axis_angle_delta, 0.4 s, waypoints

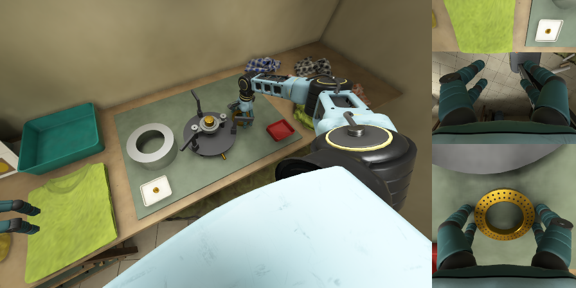R 488 -455 28, 0 0 -100, 99 -11 0, 104, tips 18 -60 131, 19 60 131, -19 60 131, -19 -60 132. L 346 294 313, 0 -2 -100, -11 -99 2, 62, tips 19 39 131, 19 -39 131, -19 -39 131, -19 39 131. Base. Head -34 59. Camera 109 -38 665, 43 -29 -86, -56 -83 0

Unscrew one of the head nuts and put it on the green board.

right position: 0.0 0.0 5.2; rotation: 0.04 0.19 -0.98 0.5; gripper: 10.4; thumb: 0.0 0.0 0.0; index: 0.0 0.0 0.0; middle: 0.0 0.0 0.0; ring: 0.0 0.0 0.1
left position: 0.0 0.0 0.0; gripper: 6.2; thumb: 0.0 0.0 0.0; index: 0.0 0.0 0.0; middle: 0.0 0.0 0.0; ring: 0.0 0.0 0.0
base: 0.0 0.0 0.0
